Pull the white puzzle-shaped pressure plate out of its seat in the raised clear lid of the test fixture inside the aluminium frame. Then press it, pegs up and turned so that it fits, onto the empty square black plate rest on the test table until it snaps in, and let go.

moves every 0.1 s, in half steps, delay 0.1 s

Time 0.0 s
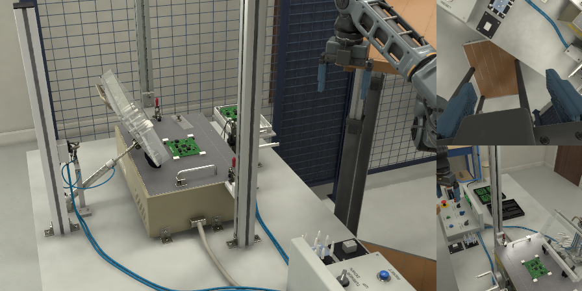C529 R577631551501600500409500541094e624614488

R500498502
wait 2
Re502498496
Re502494496
Re501492494
Re499492492
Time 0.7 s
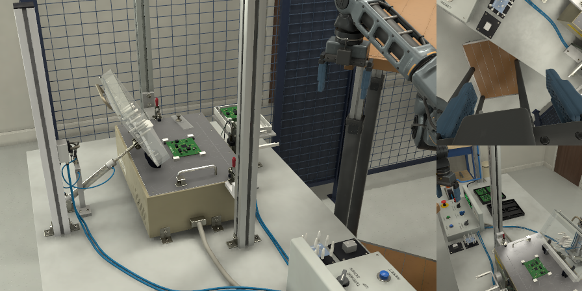C529 R577631550501600500409500541094e625613488

Re499492492
Re499490492
Re501490492
R500498502e501486490
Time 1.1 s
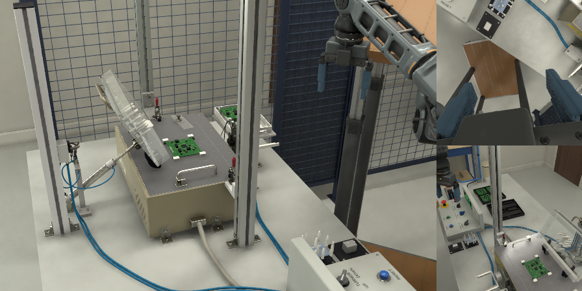C529 R577631551501600500409500541094e624611486

Re499486490
Re499484490
Re499484488
R500498502e499482488
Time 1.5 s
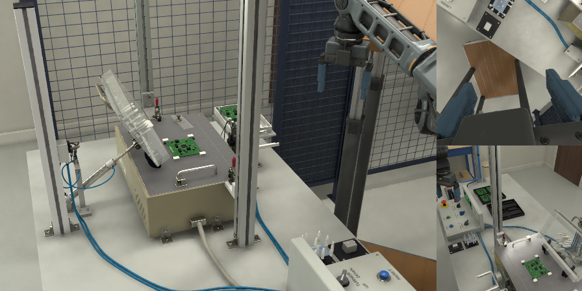C529 R577631551501600500409500541094e624608484

Re499482488
Re501482490
Re501482490
Re499482490
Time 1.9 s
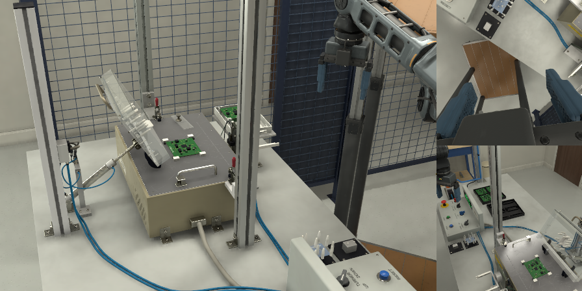C529 R577631551501600501409500541094e624604482

Re499482490
R500498502e499482490
Re499482492
Re499482492
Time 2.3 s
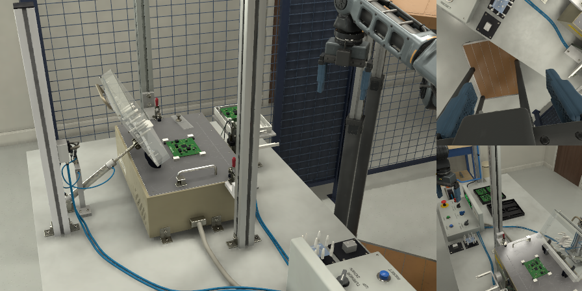C529 R577631551501600501409500541094e624600480

Re499484492
R500496502e499484492
Re497484492
Re497484492
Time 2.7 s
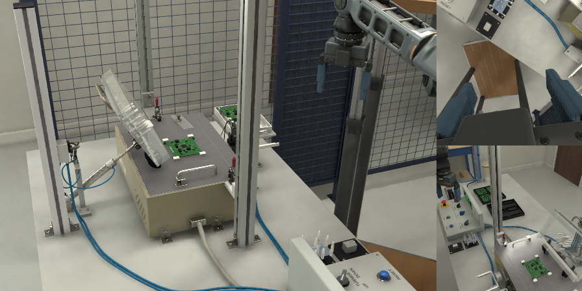C529 R577631551501600501409500541094e624596478

Re499482492
Re499482494
R500496502e499484494
Re499486494
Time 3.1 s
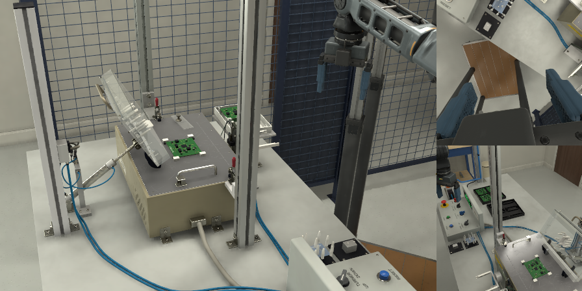C529 R577631551501600501409500541094e623592477

Re500488496
Re500488496
Re500490496
hold
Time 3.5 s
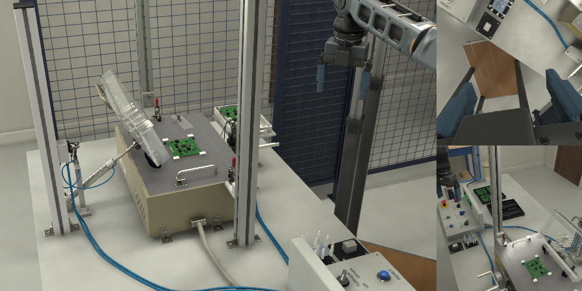C529 R577631551501600501409500541094e623589476

Re500494498
hold
R500494502e500494498
hold
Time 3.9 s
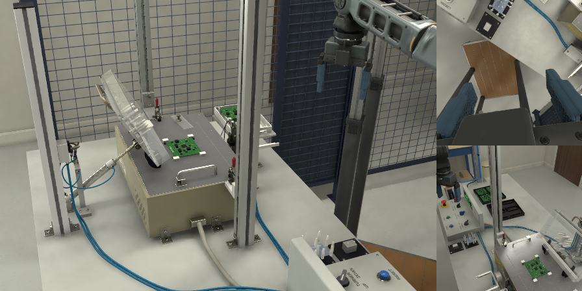C529 R577631551501600501409500541094e623587475

hold
R502498502
hold
hold
R485496515498496498500
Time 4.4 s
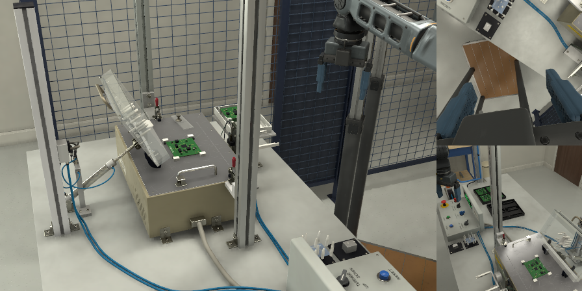C529 R577631551501600501409500541094e623587475

R467494531496494496500
R452494546492492495500
R443494557490492495500
R434496570490490497500
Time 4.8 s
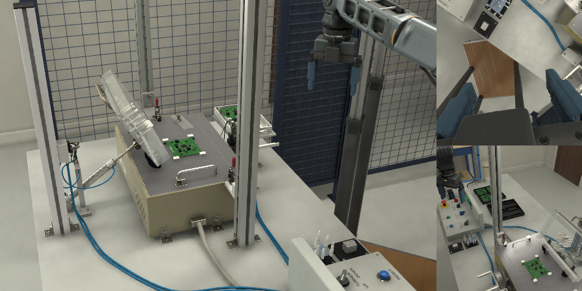C529 R570631556503600497407504537094e611582480

R430498578488490497500
R431500580486490501500
R431504582484490505500
R433508582481492508500
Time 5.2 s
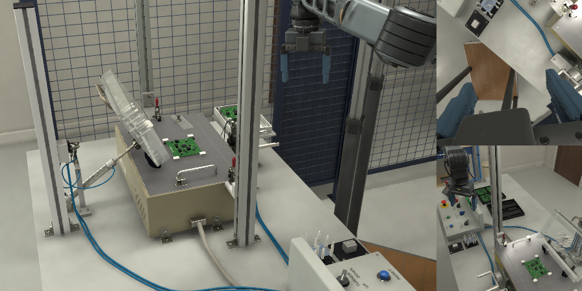C529 R555631572506599488405510529094e588575497

R433512582479494512500
R433520580477496516500
R432526578476500520500
R432530574474502524500e444496615
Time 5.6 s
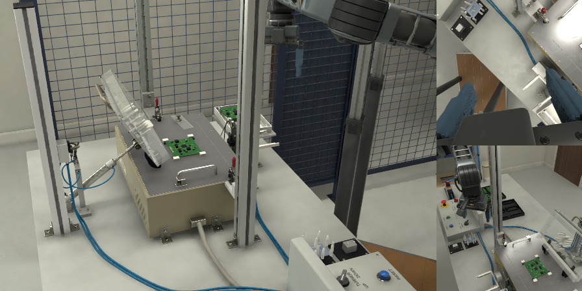C529 R540635589500596473403507523094e569571521

R432534568474504526500e453502610
R431538558474508528500e461510604
R430542550474510528500e468516597
R431542540476512528500
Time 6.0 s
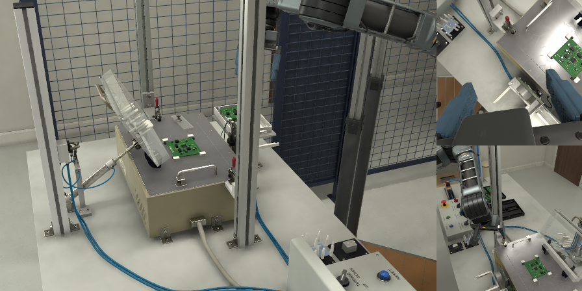C529 R525643604482587455404494526094e558572546

R430542532476514528500
R430540526476516526500
R429538520476518526500e487530563
R429536512478522524500e492524551
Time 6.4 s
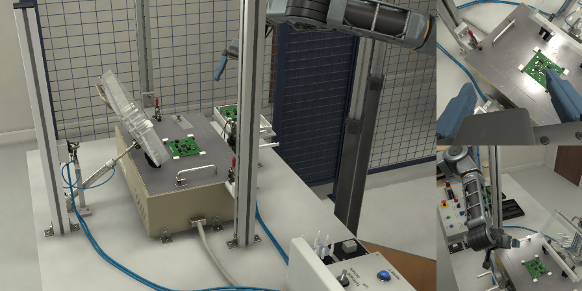C529 R509653611461572443409481537094e553578564

R426532506478526522500e495522537
R424528499479528518500e496522522
R421524493481532514500e495526506
R419518487483534508500e494534480
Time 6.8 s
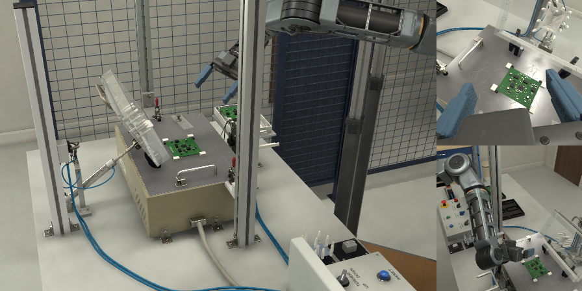C529 R492661613441555441421475556094e552583573

R418514483484536501500e495530468
R420508479486536495500e499512466
R424502476489534489500
R427496472490534483500e502508448
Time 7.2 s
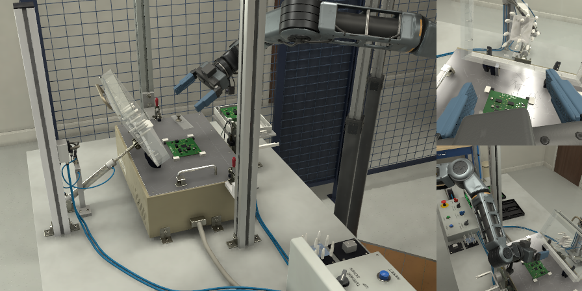C529 R474664610426548452439482577094e551589570

R433492470490532481500e503508446
R445492469492526481500
R458490474494522482500
R468490479497516484500
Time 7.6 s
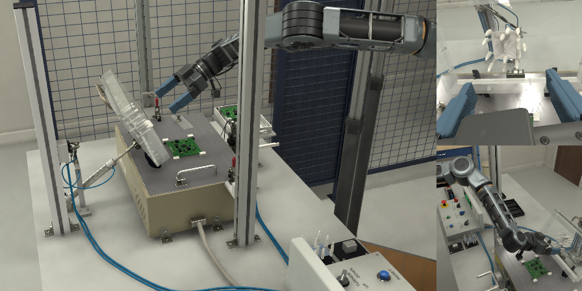C529 R459664604424555466456495590094e552590561

R479492486499512488500
R491494491
hold
R502496502
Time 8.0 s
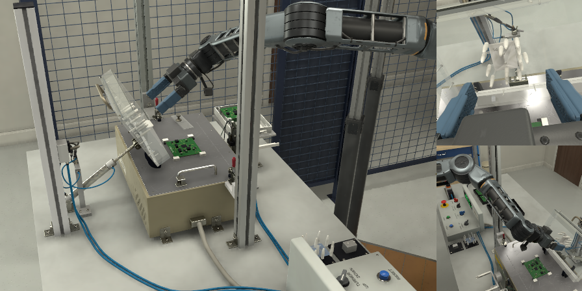C529 R453663601426561471464500593094e552589558

hold
R502498500
R494502495499500506500
R481510488497500512500e497514508
R468520483497498516500
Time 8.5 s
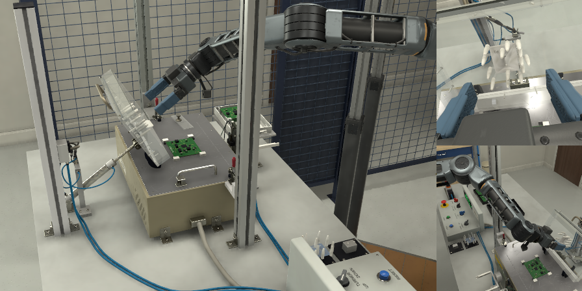C529 R452664600425559471464499593094e552590557

R458524480498498518500
R456528478
R456524482498500504500
R465518485
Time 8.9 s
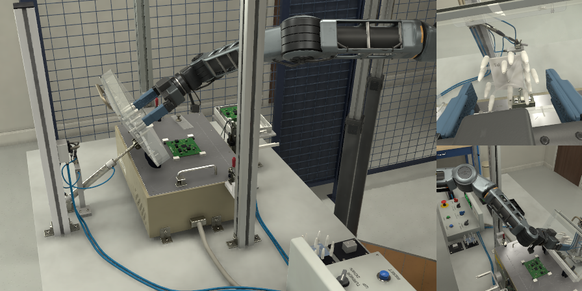C529 R442670595420551470463497593094e551598561

R477512490
R490504495e500526500
Re501516494
hold
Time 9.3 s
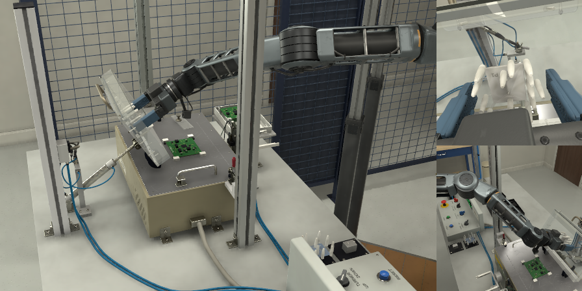C529 R437673594420551470463497593094e551605563

hold
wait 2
R504494502
R504492502
R504492502
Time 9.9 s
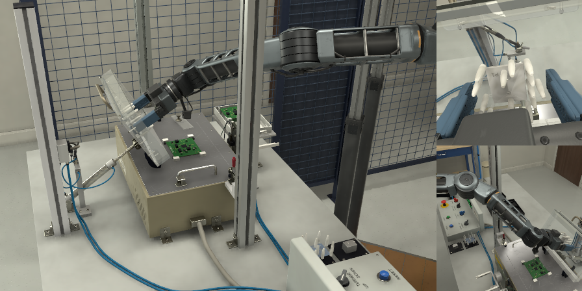C529 R437673594419551470463497593094e551606563

hold
hold
R502496500
R502498500500500500493
hold
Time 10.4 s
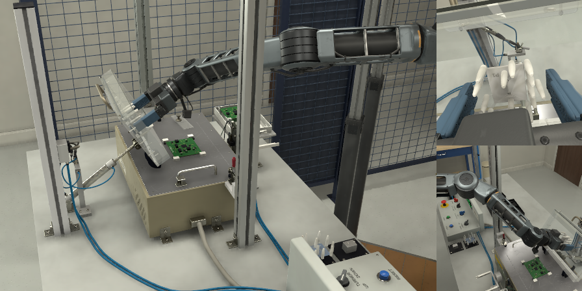C529 R437673594419551470463497593094e551605563

hold
hold
hold
R502494500500500502493
